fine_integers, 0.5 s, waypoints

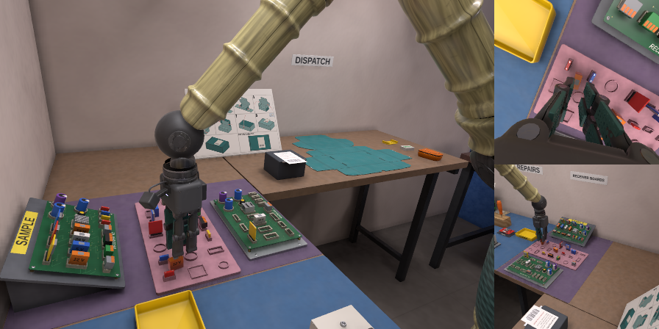R 759 -160 58, 0 0 -100, 57 -82 0, 20. Base. Camera 650 370 448, -3 -93 -37, -100 1 6
75859,-15960,5787,29947,9437,49,1986,0,0,0

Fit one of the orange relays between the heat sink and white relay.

75698,-15794,5238,29953,9433,92,1685,6,0,1
